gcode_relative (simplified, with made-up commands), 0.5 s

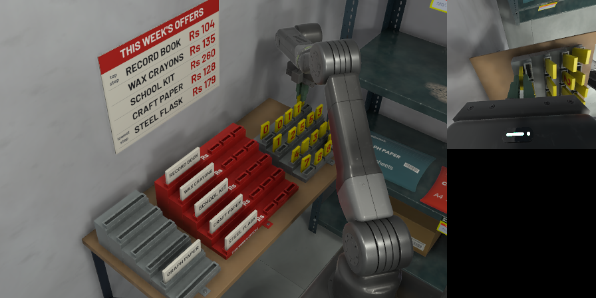R 562 -485 111, 0 0 -100, -99 12 0, 7. Base. Camera -133 760 1129, 48 -58 -67, -77 -64 0

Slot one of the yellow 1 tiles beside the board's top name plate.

G91 G1 X2.1 Y21.2 Z36.7 A0.0 B0.0 C0.0 S0.0
